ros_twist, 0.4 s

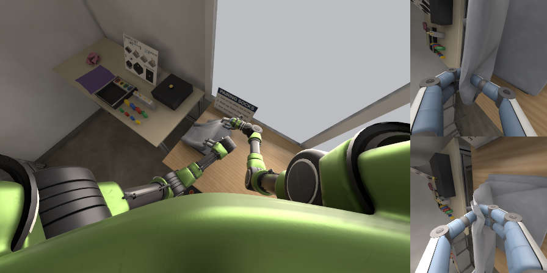R 569 -177 960, 50 57 -65, -38 -53 -76, 0, tips 0 -10 143, 12 6 145, -12 9 145. L 415 -54 947, 49 57 -65, -36 -55 -75, 2, tips 0 -7 141, 12 -26 146, -12 -27 145. Base. Head -5 66. Camera 93 -7 1818, 40 -3 -91, -9 -100 0

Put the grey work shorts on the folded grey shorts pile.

right_twist: {linear: {x: -0.037, y: -0.046, z: -0.067}, angular: {x: -0.01, y: 0.02, z: 0.00}}
right_gripper: {position: 0.000}
right_thumb: {thumb_x: 0.000, thumb_y: 0.000, thumb_z: 0.000}
right_index: {index_x: 0.000, index_y: 0.000, index_z: 0.000}
right_middle: {middle_x: 0.000, middle_y: 0.000, middle_z: 0.000}
left_twist: {linear: {x: -0.038, y: -0.046, z: -0.068}, angular: {x: -0.03, y: 0.03, z: 0.00}}
left_gripper: {position: 0.000}
left_thumb: {thumb_x: 0.000, thumb_y: 0.000, thumb_z: 0.000}
left_index: {index_x: 0.000, index_y: 0.000, index_z: 0.000}
left_middle: {middle_x: 0.000, middle_y: 0.000, middle_z: 0.000}
cmd_vel: {linear: {x: 0.000, y: 0.000}, angular: {z: 0.000}}
head: {pan: 0.00, tilt: 0.00}
